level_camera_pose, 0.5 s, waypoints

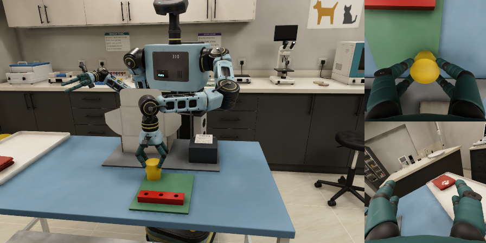R -572 215 1236, -39 7 -92, -84 38 38, 112, tips 19 -66 131, 19 66 131, -19 66 131, -19 -66 131. L -120 440 797, 0 100 0, -99 0 13, 39, tips 20 27 130, 19 -28 131, -19 -29 131, -19 28 130. Base. Camera 514, -1 33 94, 100 2 0
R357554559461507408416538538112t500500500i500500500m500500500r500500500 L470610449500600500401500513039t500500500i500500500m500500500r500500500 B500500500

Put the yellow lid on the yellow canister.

L470610449500600500414500552024t499475491i502542479m502542479r502460480
